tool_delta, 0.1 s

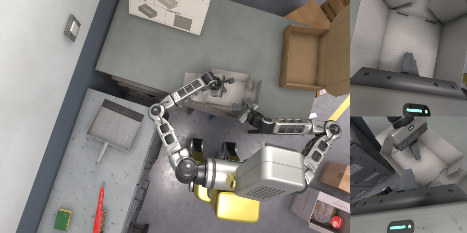R 316 1149 141, -45 73 52, 67 -11 73, 0. L 283 1238 237, 53 84 -8, -17 1 -99, 0. Base. Camera 1256, 1 100 7, 100 -1 0

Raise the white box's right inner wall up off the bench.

R500492493502499482500 L511501481502499494501 B500500500
